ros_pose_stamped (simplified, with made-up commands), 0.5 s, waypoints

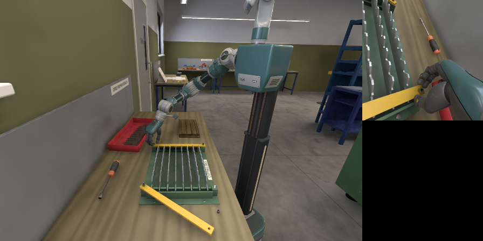R 535 -228 58, 0 -3 -100, 96 29 -1, 22, tips 15 28 124, 23 65 125, 7 65 125, -10 40 65, -21 39 59. Base. Camera 841 584 553, -47 -79 -38, -86 51 2
pose: {position: {x: 0.5348, y: -0.2282, z: 0.0582}, orientation: {x: 0.596, y: 0.803, z: -0.012, w: 0.007}}
gripper: {position: 0.0215}
thumb: {thumb_x: 0.0149, thumb_y: 0.0283, thumb_z: 0.1239}
index: {index_x: 0.0233, index_y: 0.0650, index_z: 0.1251}
middle: {middle_x: 0.0066, middle_y: 0.0647, middle_z: 0.1250}
ring: {ring_x: -0.0101, ring_y: 0.0403, ring_z: 0.0653}
little: {little_x: -0.0213, little_y: 0.0392, little_z: 0.0592}
base: {forward: 0.0000, left: 0.0000, turn_left: 0.000}

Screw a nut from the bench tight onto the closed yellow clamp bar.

pose: {position: {x: 0.5361, y: -0.2307, z: 0.0590}, orientation: {x: 0.244, y: 0.970, z: -0.008, w: 0.005}}
gripper: {position: 0.0217}
thumb: {thumb_x: 0.0149, thumb_y: 0.0284, thumb_z: 0.1239}
index: {index_x: 0.0233, index_y: 0.0654, index_z: 0.1251}
ring: {ring_x: -0.0101, ring_y: 0.0403, ring_z: 0.0661}
little: {little_x: -0.0211, little_y: 0.0392, little_z: 0.0592}
base: {forward: -0.0001, left: 0.0008, turn_left: 0.000}
